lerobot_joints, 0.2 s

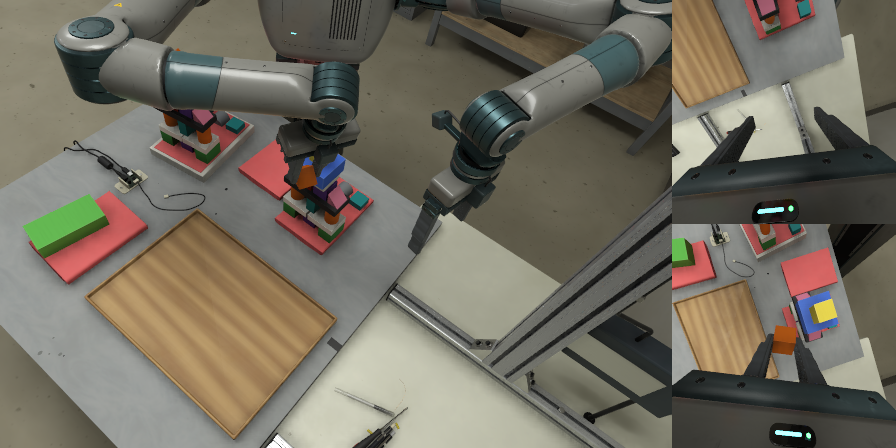R joints 96 17 -88 104 -70 99 -116, 479 -25 321, -24 -12 -96, -43 90 0, 38. L joints 114 40 -111 103 -74 81 -81, 599 222 333, 0 0 -100, -64 77 0, 110. Torso joints 756. Base. Camera 1069 -40 1015, -56 9 -82, 0 99 11
{"right_j1.pos": 96.0, "right_j2.pos": 16.5, "right_j3.pos": -88.1, "right_j4.pos": 103.8, "right_j5.pos": -70.1, "right_j6.pos": 99.4, "right_j7.pos": -116.5, "right_grip.pos": 29, "left_j1.pos": 113.5, "left_j2.pos": 39.8, "left_j3.pos": -111.1, "left_j4.pos": 103.4, "left_j5.pos": -73.9, "left_j6.pos": 80.7, "left_j7.pos": -81.1, "left_grip.pos": 86, "t1.pos": 756.2, "forward.pos": 0.0, "left.pos": 0.0, "turn_left.pos": 0.0}

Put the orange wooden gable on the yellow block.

{"right_j1.pos": 98.2, "right_j2.pos": 13.6, "right_j3.pos": -87.8, "right_j4.pos": 107.7, "right_j5.pos": -67.9, "right_j6.pos": 100.1, "right_j7.pos": -122.4, "right_grip.pos": 0, "left_j1.pos": 113.5, "left_j2.pos": 39.8, "left_j3.pos": -111.2, "left_j4.pos": 103.4, "left_j5.pos": -73.9, "left_j6.pos": 80.6, "left_j7.pos": -81.1, "left_grip.pos": 86, "t1.pos": 756.4, "forward.pos": 0.1, "left.pos": -0.1, "turn_left.pos": 0.0}
